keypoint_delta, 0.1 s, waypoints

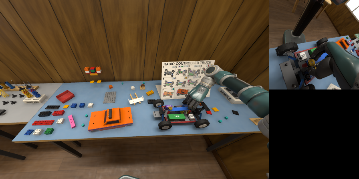R 362 459 343, -4 100 -1, -75 -4 -66, 29, tips 15 25 124, 24 69 125, 6 68 125, -10 40 66, -22 39 59. Base. Camera 1392, 0 68 74, 100 0 0

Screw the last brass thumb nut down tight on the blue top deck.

R497501502480500508535502486t499500499i500500500m500500500r500500499l501499500 B500500500
